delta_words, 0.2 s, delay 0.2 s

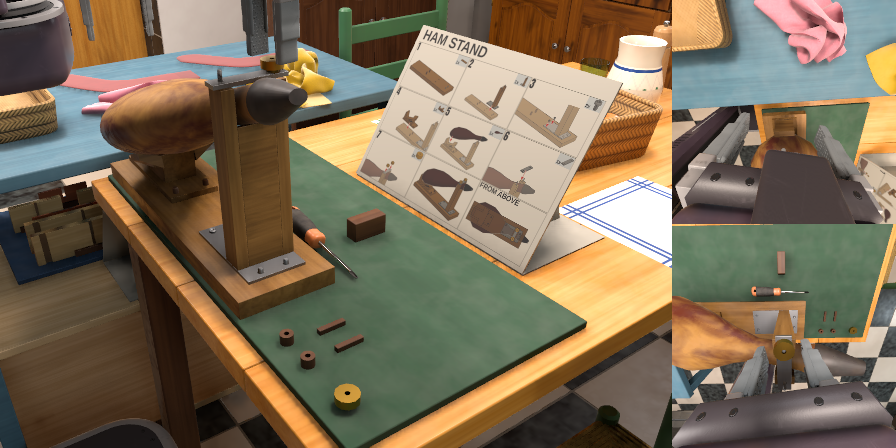R -81 216 817, 0 100 0, 69 0 -72, 46. L -402 293 1246, 0 100 0, 94 0 33, 94. Base. Camera 1310, 0 50 87, 100 1 0

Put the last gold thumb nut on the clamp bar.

R right 7 up 33 near 36 ccw 15 L right 0 B500500500
